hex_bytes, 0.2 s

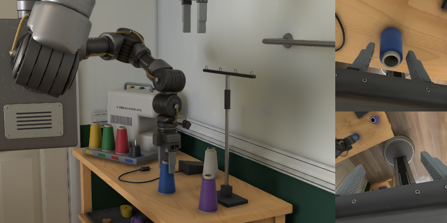R 68 5 1311, 0 100 0, 27 0 -96, 110. L -2 457 1585, 0 100 0, 44 0 -90, 63. Base. Camera 544, 0 17 99, 100 0 0

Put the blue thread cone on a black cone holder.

8008008008008008000007F3805808800800800A51800800800
